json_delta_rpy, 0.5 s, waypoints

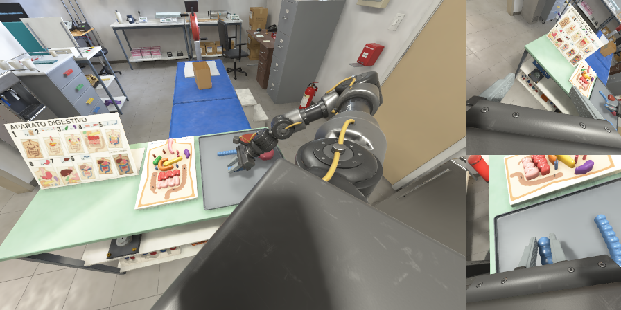R 379 -378 917, 45 49 -74, 73 -68 0, 24. L 374 432 1214, 72 -30 -63, -13 -95 29, 110. Base. Head -50 49. Camera 99 -60 1486, 42 -51 -75, -77 -64 0

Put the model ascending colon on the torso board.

{"right": {"position": {"x": 111.0, "y": 87.2, "z": 1.5}, "rotation": {"roll": -0.2, "pitch": 0.0, "yaw": -34.1}, "grip": 0.00}, "left": {"position": {"x": 1.2, "y": 0.0, "z": -0.4}, "rotation": {"roll": 0.0, "pitch": 0.1, "yaw": 0.0}}, "base": {"forward": 0.0, "left": -0.1, "turn_left": 0.0}}
